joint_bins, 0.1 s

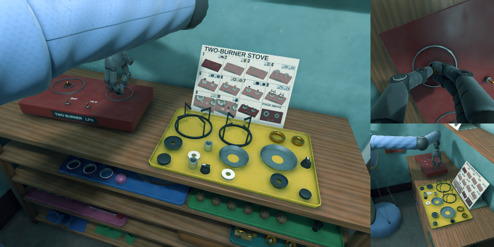R joints 87 15 -98 78 -80 -1 -13, 845 11 107, -1 0 -100, -97 23 1, 0, tips 0 -10 176, 15 9 178, -15 12 178. Torso joints 750. Base. Camera 14 -562 677, 75 24 -61, 33 -94 5

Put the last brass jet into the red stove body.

125 128 131 127 127 125 163 0 128 128 128 128 128 128 128 128 128 133 128 128 128
